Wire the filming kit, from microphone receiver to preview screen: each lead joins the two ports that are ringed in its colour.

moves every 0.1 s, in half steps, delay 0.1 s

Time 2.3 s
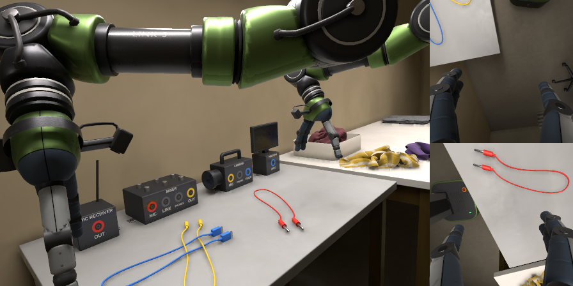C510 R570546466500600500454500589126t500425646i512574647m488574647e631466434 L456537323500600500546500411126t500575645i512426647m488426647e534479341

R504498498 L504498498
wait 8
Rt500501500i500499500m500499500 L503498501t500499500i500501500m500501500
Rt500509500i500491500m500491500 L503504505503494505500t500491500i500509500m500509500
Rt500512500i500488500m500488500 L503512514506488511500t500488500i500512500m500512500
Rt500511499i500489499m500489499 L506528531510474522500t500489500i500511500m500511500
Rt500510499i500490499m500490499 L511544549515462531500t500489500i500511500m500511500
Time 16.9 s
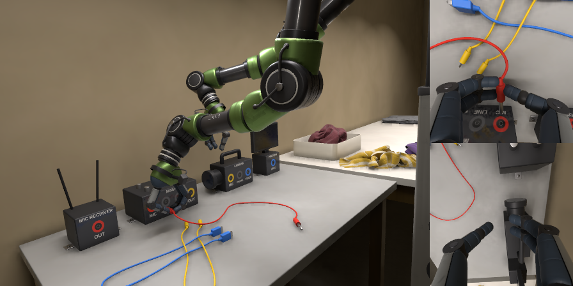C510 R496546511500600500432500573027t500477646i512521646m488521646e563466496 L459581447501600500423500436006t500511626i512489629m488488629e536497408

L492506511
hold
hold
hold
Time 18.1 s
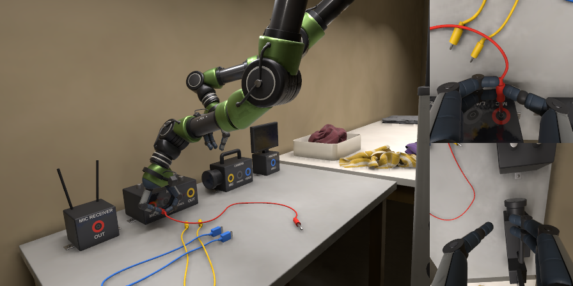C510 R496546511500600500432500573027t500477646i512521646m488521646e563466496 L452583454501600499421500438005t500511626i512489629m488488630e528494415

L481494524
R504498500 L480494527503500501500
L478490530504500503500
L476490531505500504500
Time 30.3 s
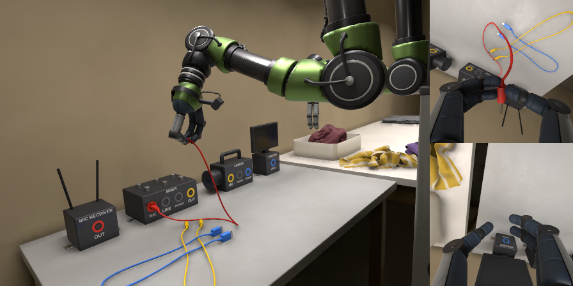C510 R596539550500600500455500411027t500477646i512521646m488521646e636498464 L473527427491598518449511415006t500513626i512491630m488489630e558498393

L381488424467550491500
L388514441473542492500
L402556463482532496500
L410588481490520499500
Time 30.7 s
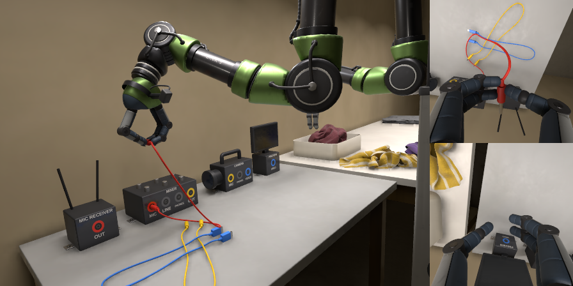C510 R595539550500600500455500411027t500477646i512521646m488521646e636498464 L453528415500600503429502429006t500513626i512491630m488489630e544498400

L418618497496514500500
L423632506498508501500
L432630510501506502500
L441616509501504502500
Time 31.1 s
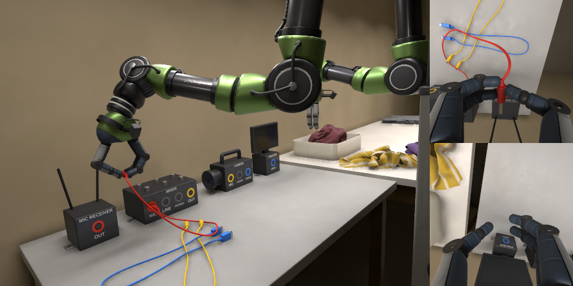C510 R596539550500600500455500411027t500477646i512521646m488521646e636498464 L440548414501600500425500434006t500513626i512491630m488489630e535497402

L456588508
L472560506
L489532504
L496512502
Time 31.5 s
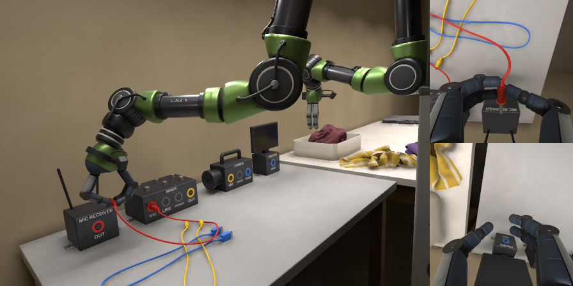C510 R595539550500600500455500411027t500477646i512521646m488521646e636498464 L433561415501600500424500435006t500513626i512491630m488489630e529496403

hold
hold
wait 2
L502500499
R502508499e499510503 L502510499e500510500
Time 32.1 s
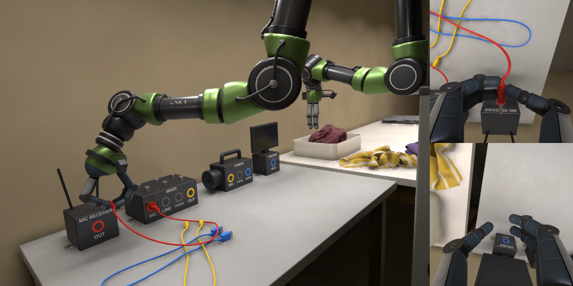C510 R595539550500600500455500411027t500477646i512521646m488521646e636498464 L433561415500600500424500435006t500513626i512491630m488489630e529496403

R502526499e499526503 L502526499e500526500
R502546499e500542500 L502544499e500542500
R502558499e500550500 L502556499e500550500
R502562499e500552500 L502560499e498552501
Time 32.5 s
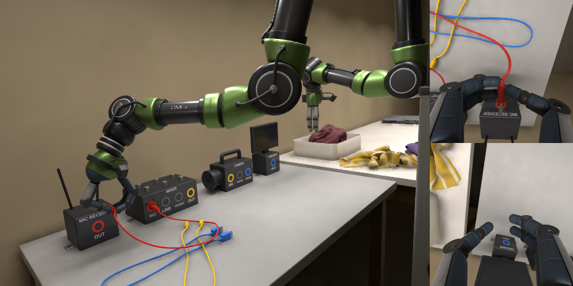C510 R595544550500600500455500411027t500477646i512521646m488521646e636504464 L433566415500600500424500435006t500513626i512491630m488489630e529502403

R502556499e500552500 L502556499e500552500
R502548499e498552501 L502548499e500552500
R502534499e497550504 L502534499e502550499
hold
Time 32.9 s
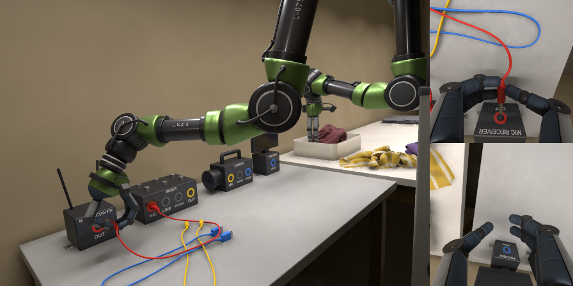C510 R595554550500600500455500411027t500477646i512521646m488521646e636513464 L433576415500600500424500435006t500513626i512491630m488489630e529511403

hold
hold
hold
hold
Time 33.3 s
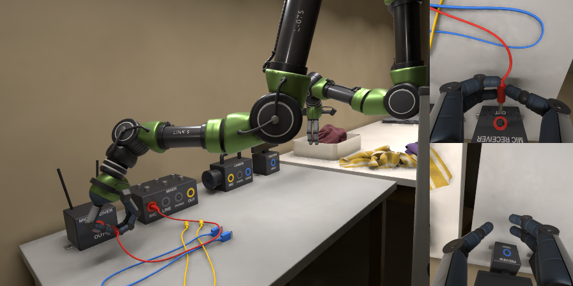C510 R595555550500600500455500411027t500477646i512521646m488521646e636514464 L433578415500600500424500435006t500513626i512491630m488489630e529513403

L499502503
L495506507
L488512516500502500500
L484516520
L479520525
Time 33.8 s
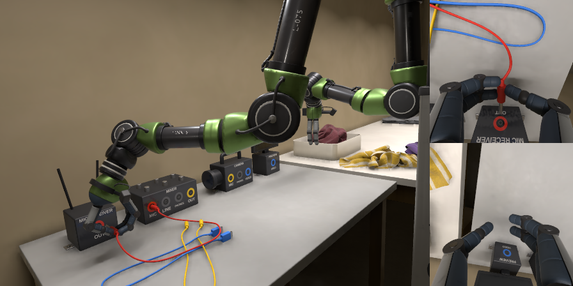C510 R595555550500600500455500411027t500477646i512521646m488521646e636514464 L432579417500600500424500435006t500513626i512491630m488489630e527512404

L479520523
L483518519
L487510514
L493506508
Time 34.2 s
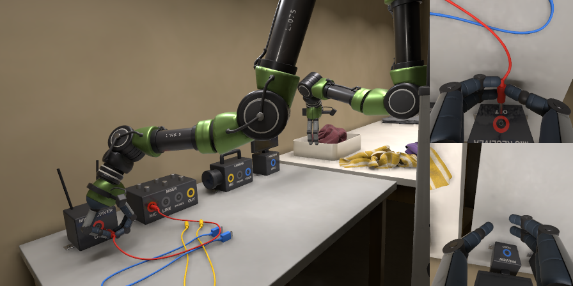C510 R595555550500600500455500411027t500477646i512521646m488521646e636514464 L428583421501600500423500436006t500513626i512491630m488489630e522510406

L497500504
hold
L502498499498500501500
hold
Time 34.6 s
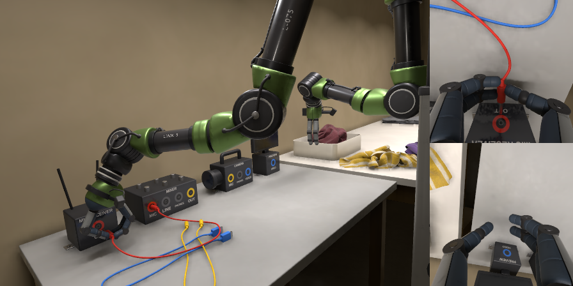C510 R595555550500600500455500411027t500477646i512521646m488521646e636514464 L427583421500600500423500436006t500513626i512491630m488489630e521510407

hold
L497498504t500487492i500511494m500512494
L493498508t500485490i500512492m500513492
L488496516499498498500i500513492m500514492
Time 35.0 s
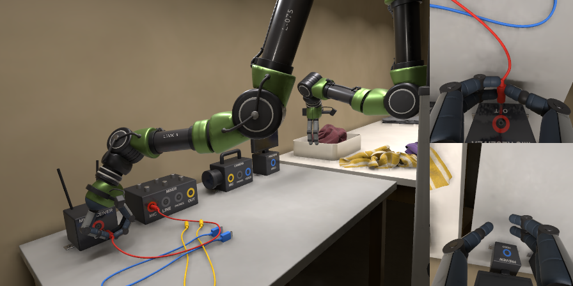C510 R595555550500600500455500411027t500477646i512521646m488521646e636514464 L426583422500600499423500436005t500512626i512491629m488489630e521510407

L483496519t500485490
L479496523
L477496524
L478496526
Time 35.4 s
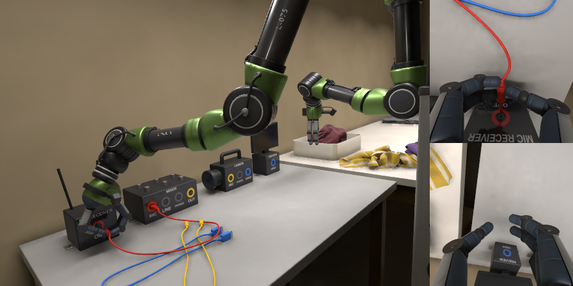C510 R595555550500600500455500411027t500477646i512521646m488521646e636514464 L423583426501600499424500435005t500512626i512491629m488489630e515508410

L478496526501500502500
L478496526
L474492528502500504500
L472490532503500505500
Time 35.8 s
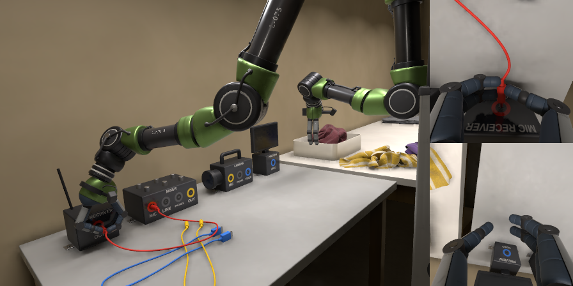C510 R595555550500600500455500411027t500477646i512521646m488521646e636514464 L420583429501600499424500435005t500512626i512491629m488489630e511506412

L469490535
L467488536506502506500
L475490530
L486492519502502504500
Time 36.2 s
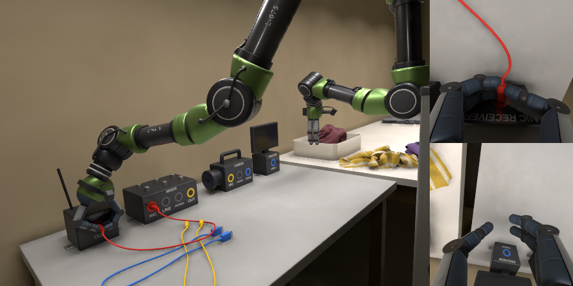C510 R595555549500600500455500411027t500477646i512521646m488521646e636514464 L417582431500600500424500435005t500512626i512491629m488489630e509504413

L491494512500500500500
L497498504497500499500
L502500499498500496500
L504500500
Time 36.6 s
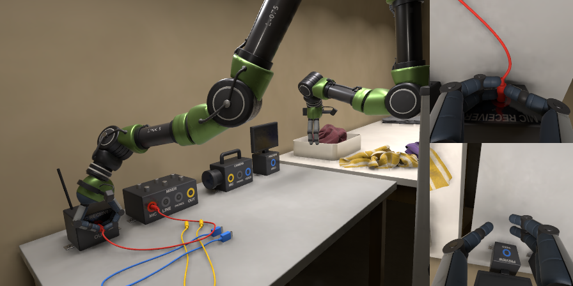C510 R595555550500600500455500411027t500477646i512521646m488521646e636514464 L417583431500600500424500435005t500512626i512491629m488489630e509504413

L503500501499500498500
hold
hold
Lt500487492i500511494m500512493
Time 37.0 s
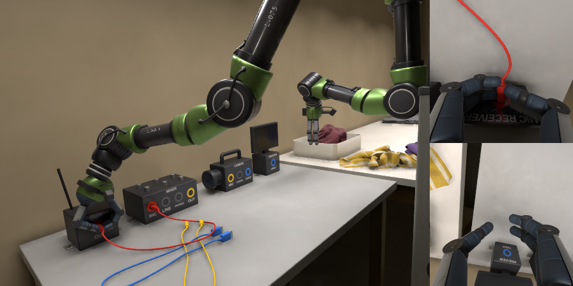C510 R595555550500600500455500411027t500477646i512521646m488521646e636514464 L418583431501600500424500435005t500512626i512491629m488489630e509504413

Lt500495498i500502498m500504497
Lt500506502i500492501m500494500
Lt500509503i500489501m500491500
Lt500510503i500488501m500491501
Li500493501m500494501
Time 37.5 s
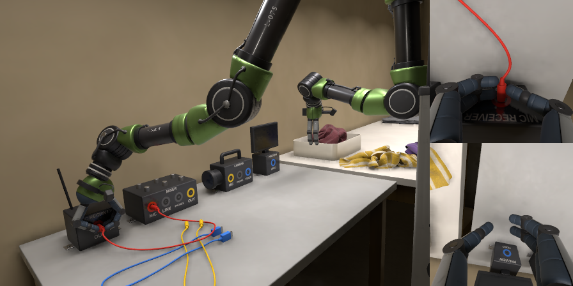C510 R595555550500600500455500411027t500477646i512521646m488521646e636514464 L417583431501600499424500435018t500518628i512484630m488483630e509504413

Lt500502500i500498500m500498500
hold
Lt500499500
hold
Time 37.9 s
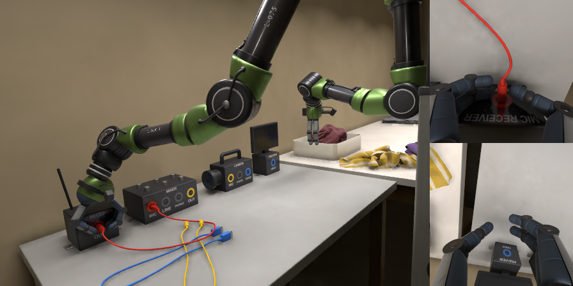C510 R595555550500600500455500411027t500477646i512521646m488521646e636514464 L418583431501600499424500435026t500522629i512479631m488479630e509504413

hold
hold
L504494495
L509486491
L516476484
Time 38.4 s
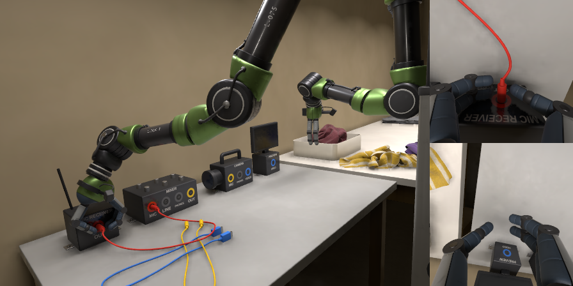C510 R595555550500600500455500411027t500477646i512521646m488521646e636514464 L418582431501600499424500435025t500522629i512479630m488479630e509505413

L526464477
L542456477501506502500t500498500i500501500m500501500
L561454482500512500500t500494497i500504498m500504498
L583458498500524500500t500498499i500502500m500502500
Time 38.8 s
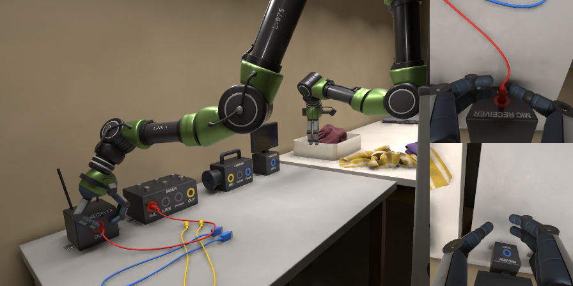C510 R595555550500600500455500411027t500477646i512521646m488521646e636514464 L424576427500600499422500437022t500519629i512481630m488481630e518509409

L603468517500534500500t500494497i500505498m500505498
L619478535500544500500t500502502i500500501m500500501
L633488550502550499500i500499501
L638492556502554499500t500503502
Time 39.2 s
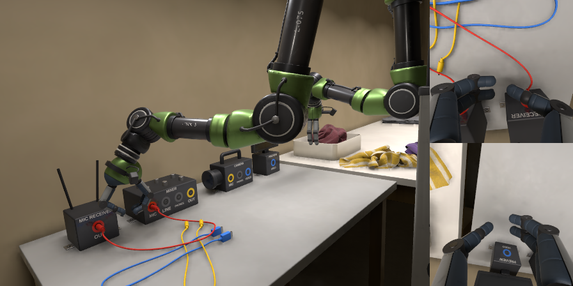C510 R595555550500600500455500411027t500477646i512521646m488521646e636514464 L442571432500600499410500457019t500518629i512483630m488483630e537514404

L640496560502556499500
L635500556500554500500
L629508552502548499500
L613518543502538499500
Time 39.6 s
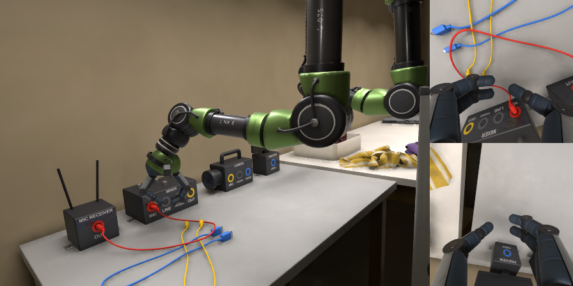C510 R595555550500600500455500411027t500477646i512521646m488521646e636514464 L466571443499600499401499487020t500519629i512482630m488482630e553515395

L593528533502526499500
L570530523502514499500
L546526513502506499500
L526518506
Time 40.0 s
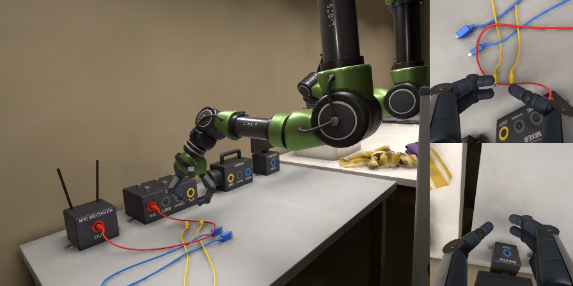C510 R595555550500600500455500411027t500477646i512521646m488521646e636514464 L479576448500600500400500499020t500519629i512482630m488482630e559514388

hold
L504504500
hold
hold
hold
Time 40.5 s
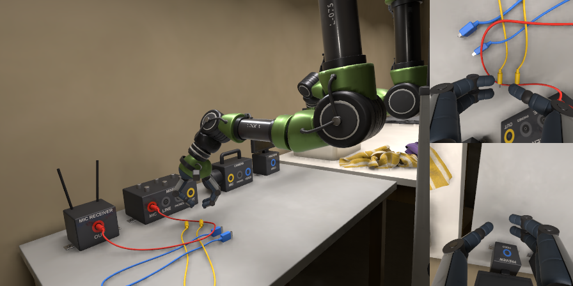C510 R595555550500600500455500411027t500477646i512521646m488521646e636514464 L480577448500600500400500499020t500519629i512482630m488482630e559514388

L503514496500498500500
L503532494500496500500
L504554491500492500500
L504566491500492500500
L502566492500492500500
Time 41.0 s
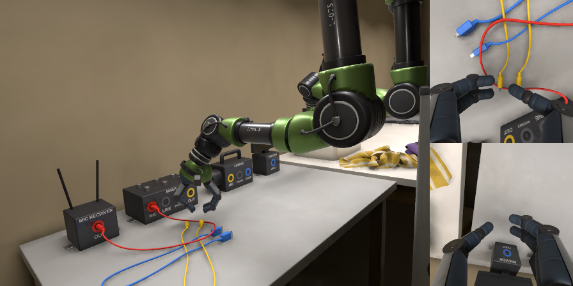C510 R595555550500600500455500411027t500477646i512521646m488521646e636514464 L481583447500600500400500496020t500519629i512482630m488482630e559514388

L502556495
L501538497
L501524502
L502512508
